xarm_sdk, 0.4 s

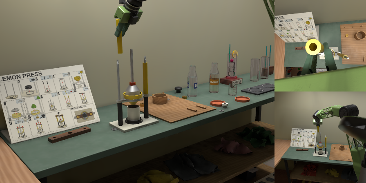R 877 56 404, 51 -26 -82, -45 -89 0, 20. Base. Camera 395 1438 536, 27 -93 -25, -96 -27 -3
arm.set_servo_cartesian([877.0, 55.6, 404.1, 179.8, -35.1, -26.6])
arm.set_gripper_position(160)
base.move(0.0, 0.0, 0.0)

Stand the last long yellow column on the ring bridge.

arm.set_servo_cartesian([870.6, 111.5, 407.9, 180.0, -34.9, -25.4])
arm.set_gripper_position(81)
base.move(-0.1, -0.1, 0.0)
